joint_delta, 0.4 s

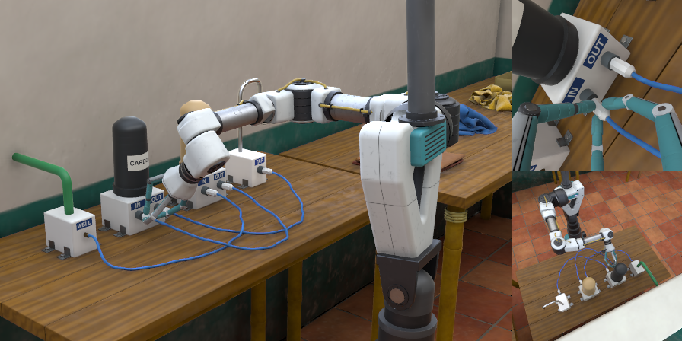R joints 92 17 -91 98 -139 88 89, 676 38 59, 72 -10 -69, -68 8 -72, 12, tips 0 -8 197, 12 8 198, -12 8 198. Torso joints 289. Camera -509 1387 758, 51 -80 -31, -84 -54 0

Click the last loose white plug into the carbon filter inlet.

R498502500483496487490511t500511496i464484482m536484482
